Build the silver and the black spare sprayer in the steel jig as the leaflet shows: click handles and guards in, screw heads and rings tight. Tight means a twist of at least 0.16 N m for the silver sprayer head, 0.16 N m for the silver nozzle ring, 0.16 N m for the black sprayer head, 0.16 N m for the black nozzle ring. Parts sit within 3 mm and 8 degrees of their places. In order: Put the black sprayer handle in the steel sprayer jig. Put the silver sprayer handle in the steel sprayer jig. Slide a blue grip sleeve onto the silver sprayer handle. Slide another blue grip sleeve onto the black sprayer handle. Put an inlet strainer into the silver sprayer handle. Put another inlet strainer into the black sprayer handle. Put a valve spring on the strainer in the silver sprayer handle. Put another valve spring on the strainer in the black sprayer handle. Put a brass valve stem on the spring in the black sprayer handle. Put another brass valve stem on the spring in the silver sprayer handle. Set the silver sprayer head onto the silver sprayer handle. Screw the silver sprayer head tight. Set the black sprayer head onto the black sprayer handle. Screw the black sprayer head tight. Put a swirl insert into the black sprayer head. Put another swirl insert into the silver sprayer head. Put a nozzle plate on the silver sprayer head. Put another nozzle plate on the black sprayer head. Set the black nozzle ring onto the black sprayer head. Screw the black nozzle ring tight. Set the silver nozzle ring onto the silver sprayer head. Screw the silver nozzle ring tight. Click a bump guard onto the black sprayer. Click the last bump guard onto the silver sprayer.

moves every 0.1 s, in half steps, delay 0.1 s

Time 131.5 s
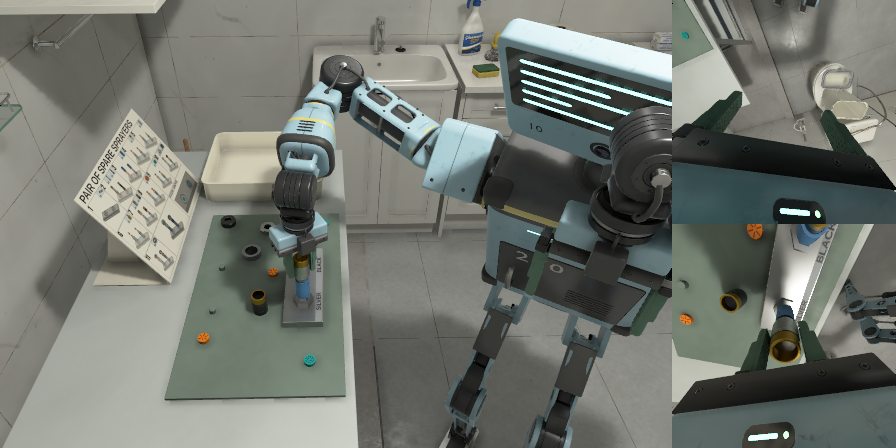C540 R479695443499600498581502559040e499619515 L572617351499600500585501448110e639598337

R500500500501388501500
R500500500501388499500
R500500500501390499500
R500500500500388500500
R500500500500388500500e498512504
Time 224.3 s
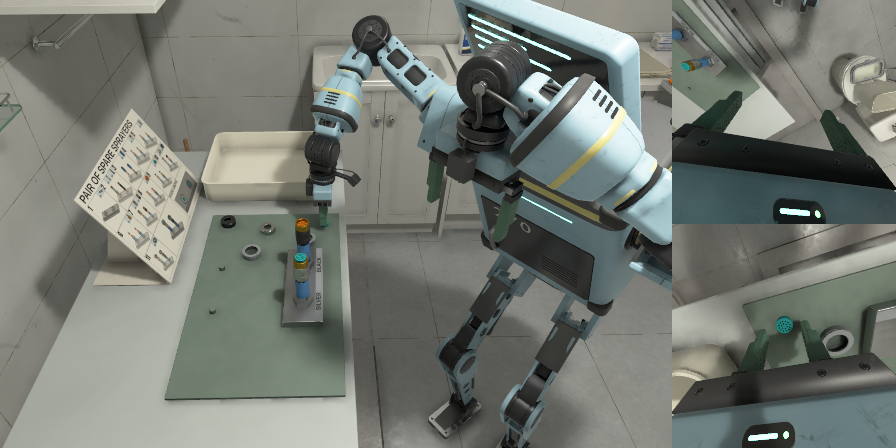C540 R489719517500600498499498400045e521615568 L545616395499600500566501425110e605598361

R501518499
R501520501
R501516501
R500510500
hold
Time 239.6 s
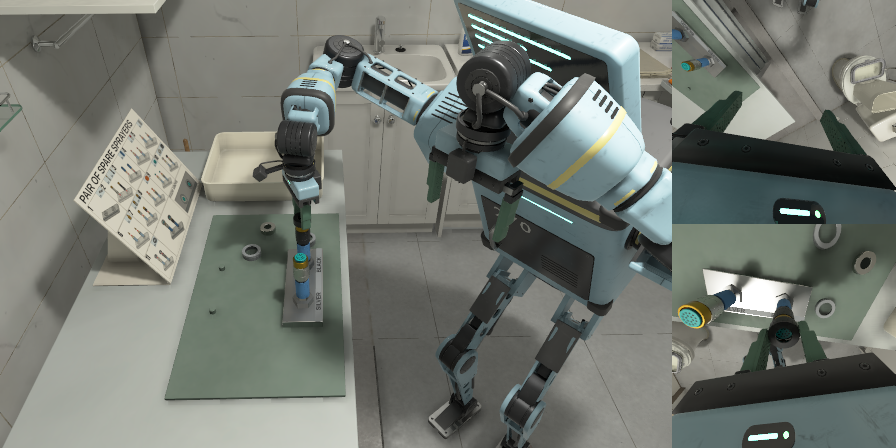C540 R479684473500600498460502592040e500619547 L545616395499600500566501425110e605598361

R499500496
R500502497
R500504500
hold
hold
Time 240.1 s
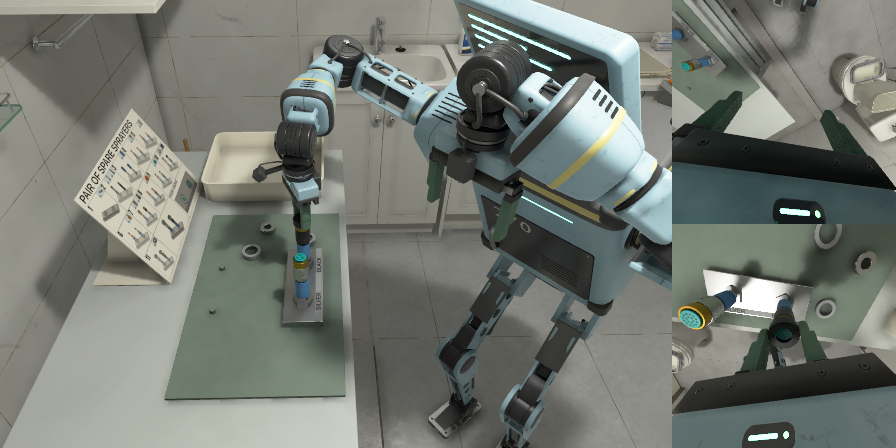C540 R479685473500600498460501592040e500619547 L545616395499600500566501425110e605598361

hold
R499502501
R499504501500508500500
R499504501500544500500
R499504501500582500500
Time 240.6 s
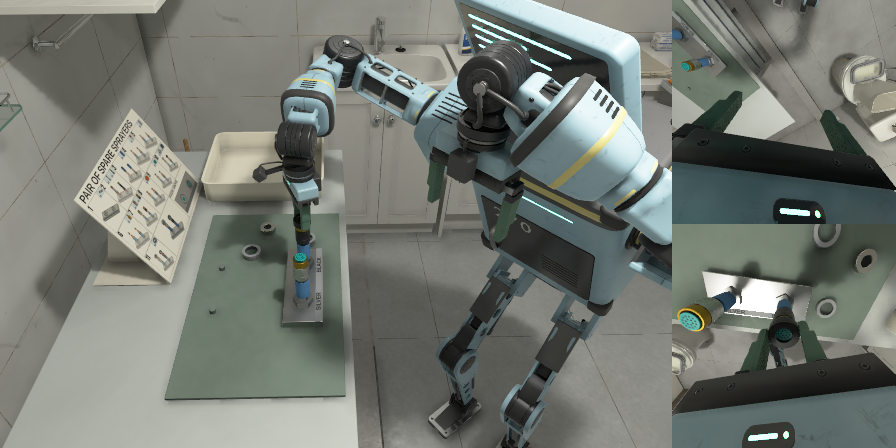C540 R479685473500600498465501594040e500619547 L545616395499600500566501425110e605598361

R499504501500602500500
R499504501500606500500
R499504501500606500500e500496497
R499504501500608500500
R499504501500608500500
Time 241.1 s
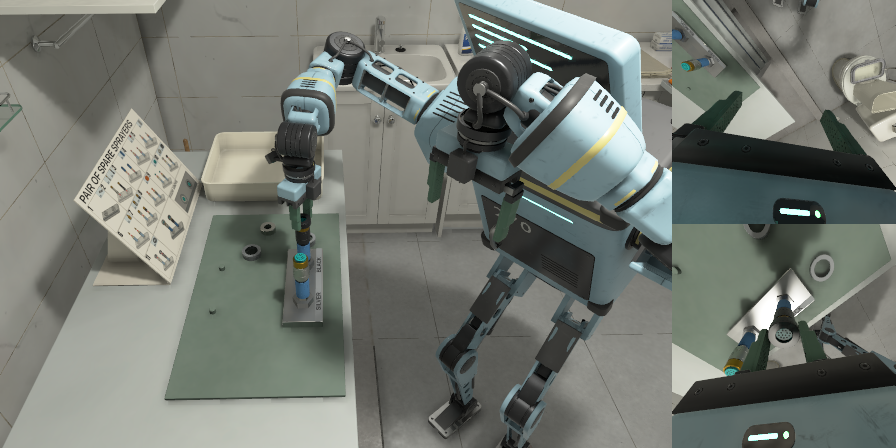C540 R479685473500600498546502589040e500617547 L545616395499600500566501425110e605598361

R499504501500608500500
R499504501500608500500
R499504501500608500500
R499504501501606501500
R499504501501606501500
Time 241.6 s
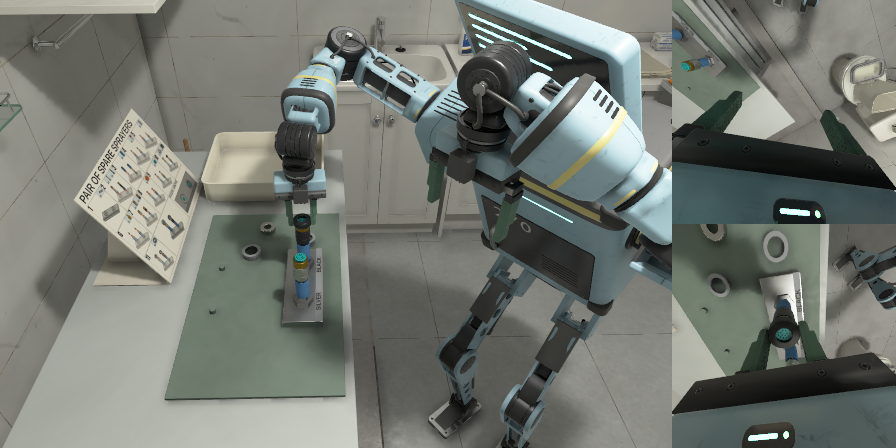C540 R479685473500600498600500500040e501614546 L545617395499600500566501425110e605598361

R499504501500608500500
R499504501500606500500
R499504501501606501500
R499504501501608501500
R499504501500608500500
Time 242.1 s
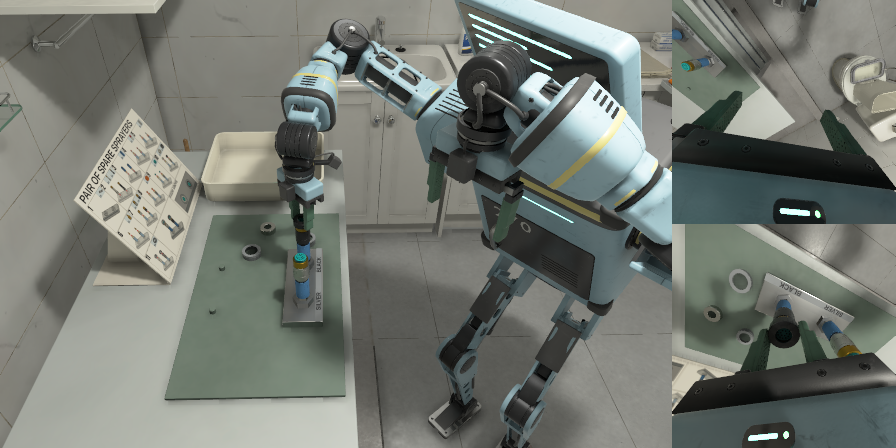C540 R479685473500600499556499417040e502609544 L545616395499600500566501425110e605598361

R499504501500606500500
R499504501501606501500
R499504501501606501500
R499502501500606500500
R499502501500600500500
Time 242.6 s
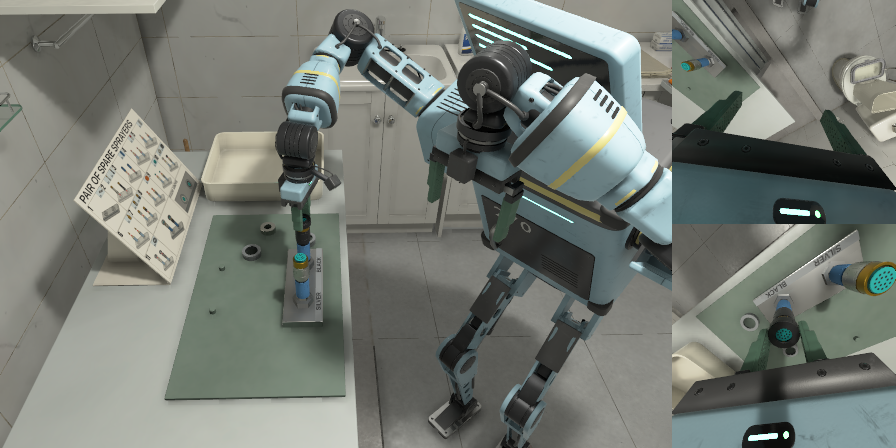C540 R479685473500600499462499407040e504603541 L545616395499600500566501425110e605598361

R499502501500564500500
R497502500500524500500
hold
hold
R499502501500454500510
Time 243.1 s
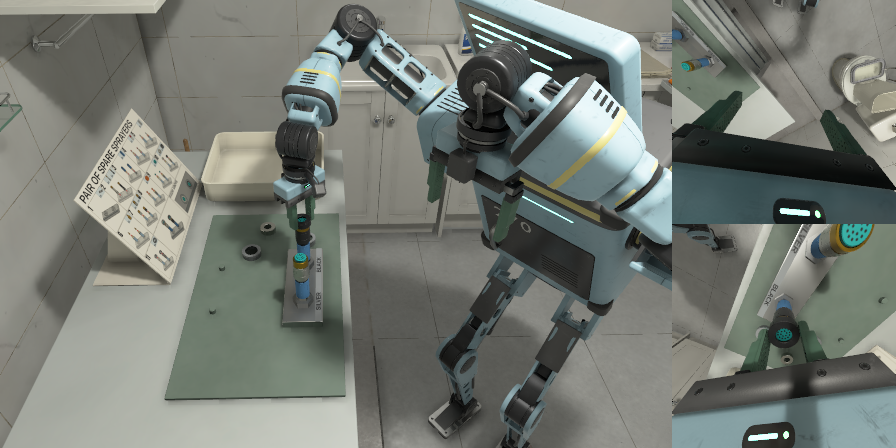C540 R479686473500600499430499428040e506599539 L545616395499600500566501425110e605598361

R499502501500408500506
R500502500500390500500
R500502500500390500500
R500500500500390500500
R500500500500390500500
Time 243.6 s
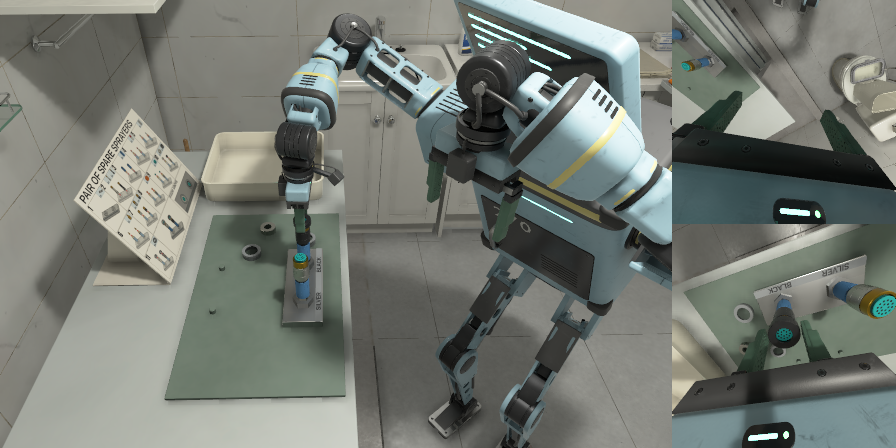C540 R478686473500600499507499400046e504606542 L545616395499600500566501425110e605598361

R500500500500390500500
R500502500500390500500
R500500500500390500500
R500500500500390500500
R500500500501390501500
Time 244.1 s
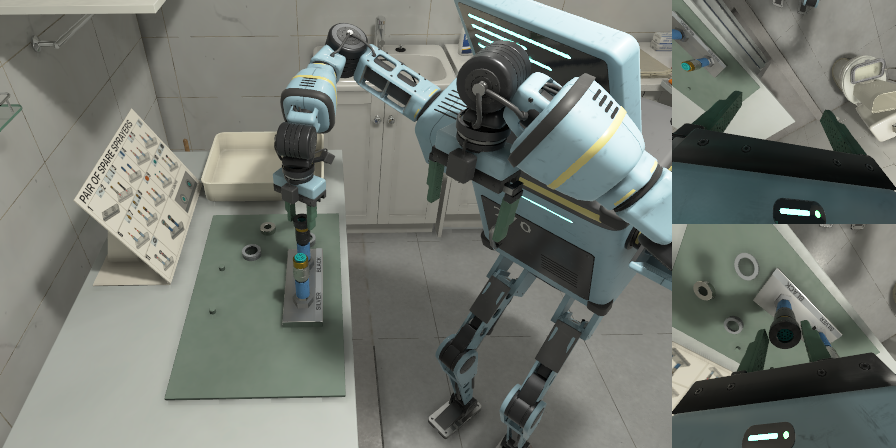C540 R478686473500600498584499446046e502612545 L545616395499600500566501425110e605598361

R501500499500390500500
R503502500501390499500
R500500500500390500500
R500500500500388500500
R500500500500388500500
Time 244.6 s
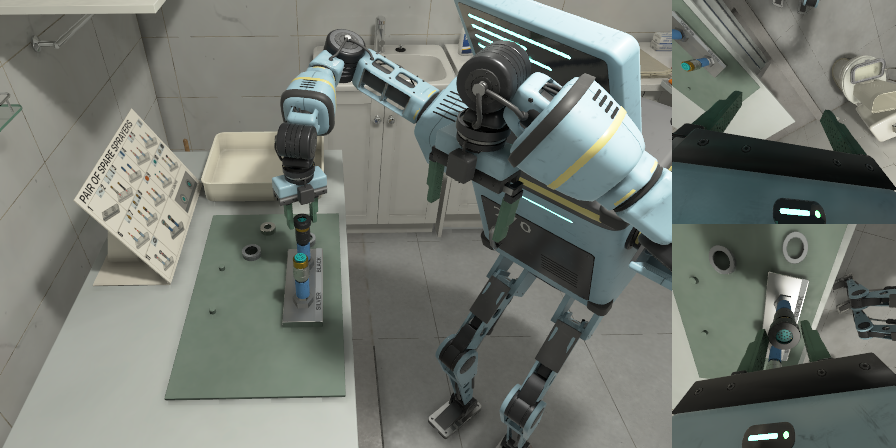C540 R478686473500600498585501553046e501615546 L545616395499600500566501425110e605598361

R500502500500390500500
R500500500500390500500
R500500500500390500500
R500500500500390500500
R500500500500390500500
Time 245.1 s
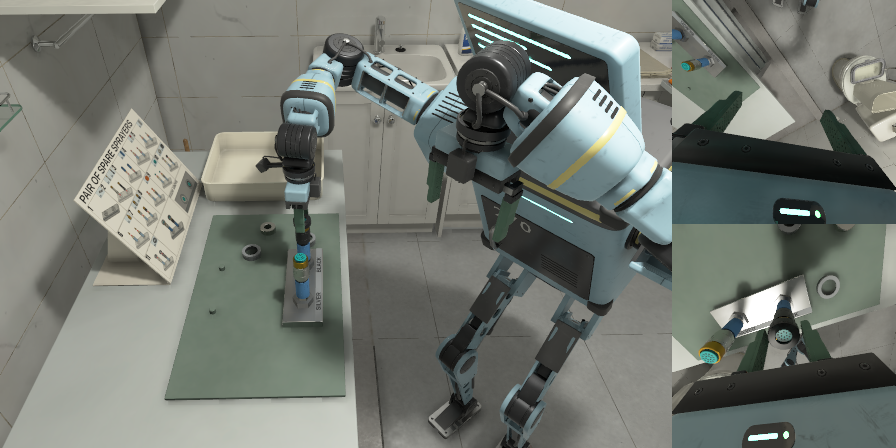C540 R479686473500600499499501600046e500618547 L545616395499600500566501425110e605598361

R500500500500390500500
R500500500500390500500
R500500500500406500489e497514503
R500500500500480500500
R500502500500562500500
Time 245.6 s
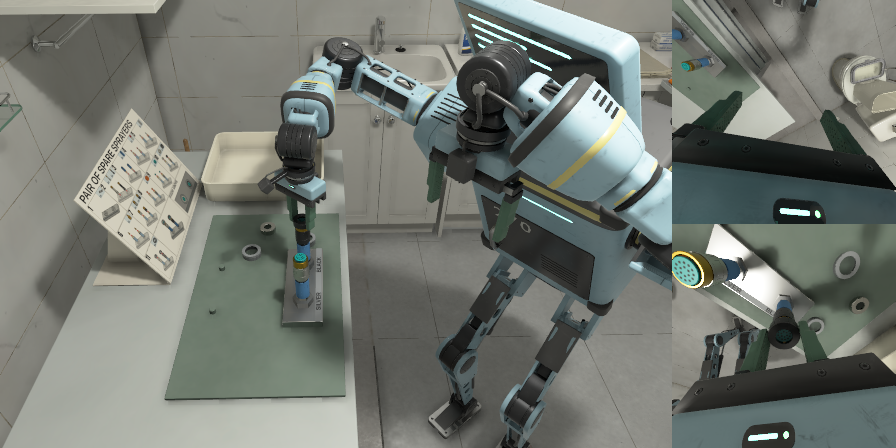C540 R479686473499600499421500561040e500621547 L545617395499600500566501425110e605598361

R500502500500604500500
R499502501500612500500
R499502501500612500500
R500502500500610500500
R500502500500610500500
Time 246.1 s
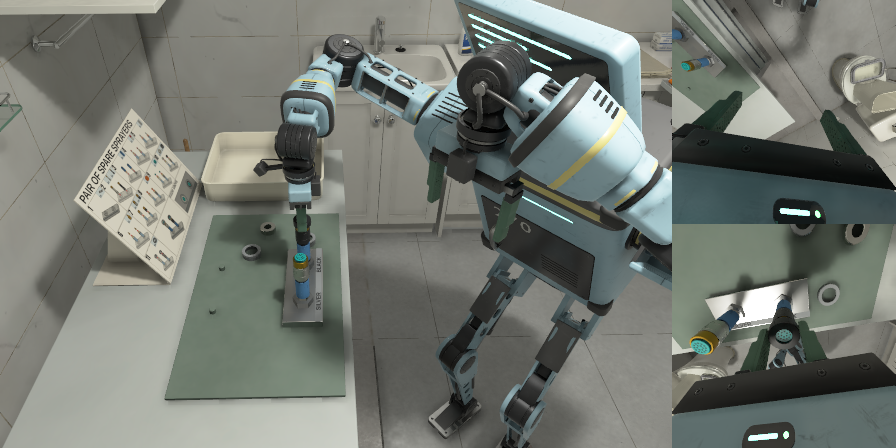C540 R479686473500600499503501600040e500619547 L545616395499600500566501425110e605598361

R499502501500610500500
R499502501500610500500e501496501
R499502501500610500500
R499502501501610501500
R500502500501612501500
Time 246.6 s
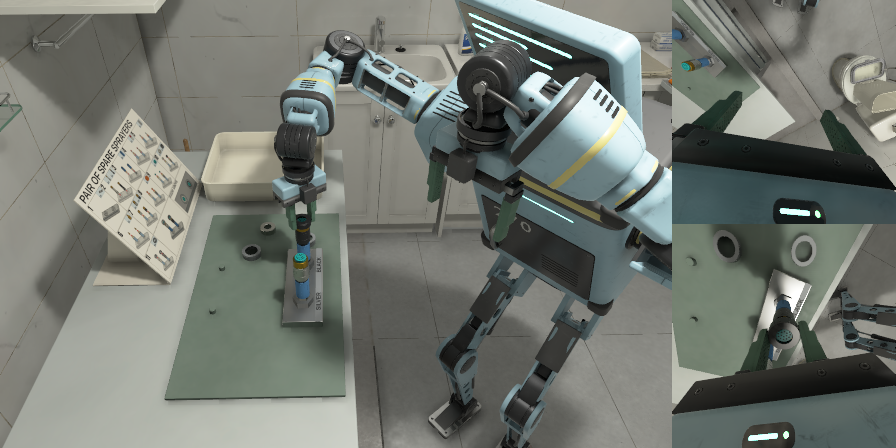C540 R479686473500600499587500550040e500616546 L545616395499600500566501425110e605597361

R499500501500610503500
R499500501500610503500
R497500500501610501500
R497500500501610501500
R499500501500612503500
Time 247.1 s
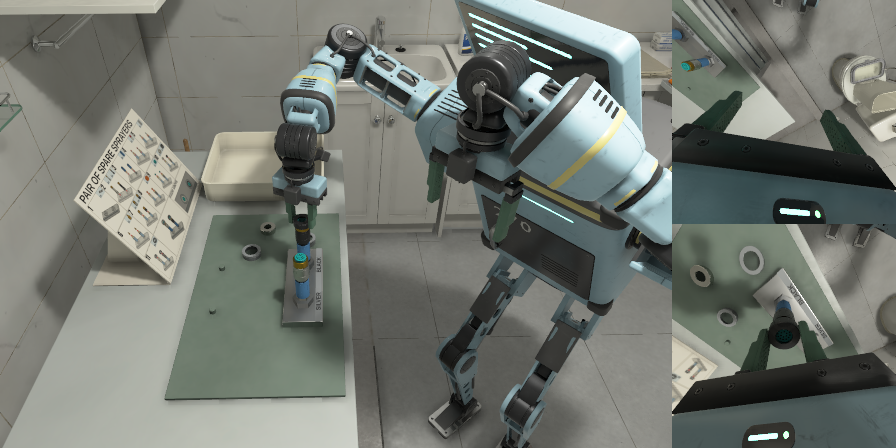C540 R479686473501600499587499452040e501612545 L545616395499600500566501425110e605597361

R499500501500610503500
R497500500501610501500
R497500500501610501500
R499500501501610501500
R499500501500610500500
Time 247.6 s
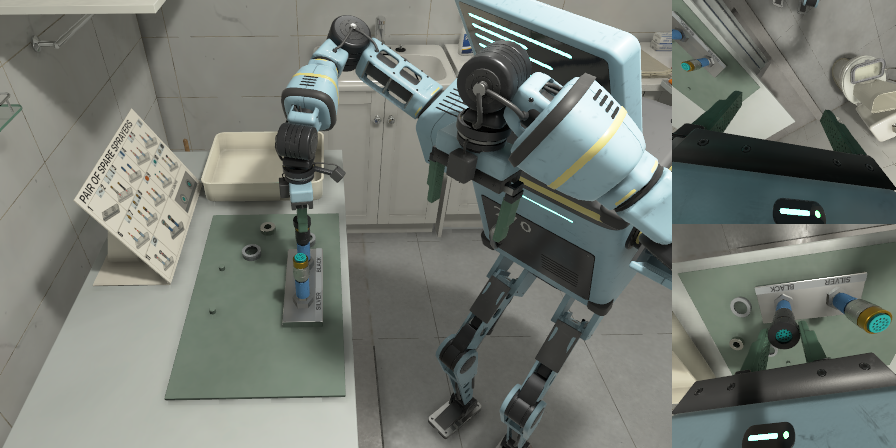C540 R479686473500600498504498400040e503607543 L545616395499600500566501425110e605597361

R497500500500612500500
R497500500501604501500
R499500501501564501500
R499500501500524500500
hold
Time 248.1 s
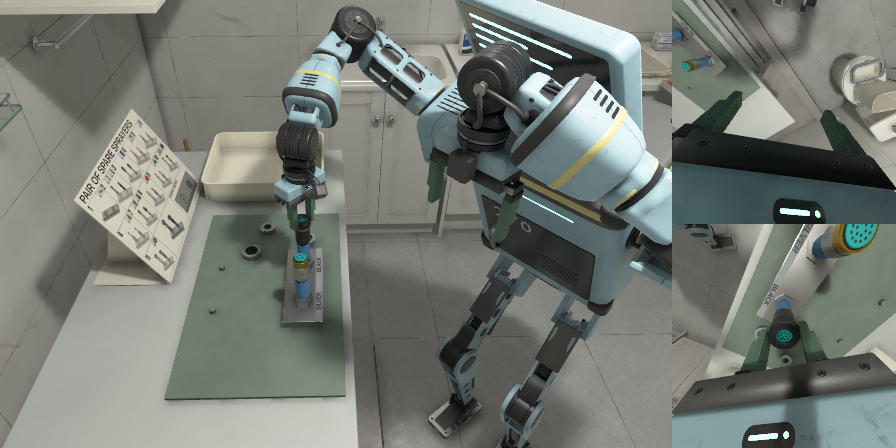C540 R479686473500600499431499428040e505600539 L545616395499600500566501425110e605597361

hold
R497500500500454500510
R499500501500406500506
R499500501500388500500
R500500500501386499500
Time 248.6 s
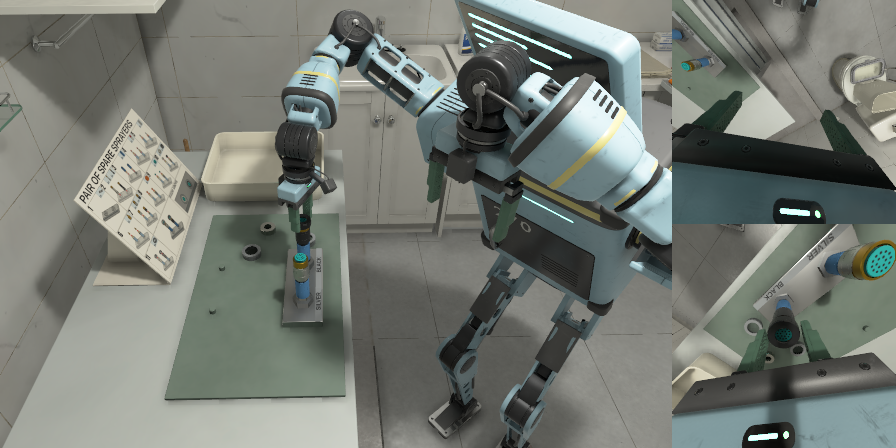C540 R478686473500600498467498406046e504603541 L545616395499600500566501425110e605597361

R500500500500388500500
R501500499500390500500
R500502500500388500500
R500500500500388500500
R500500500500388500500
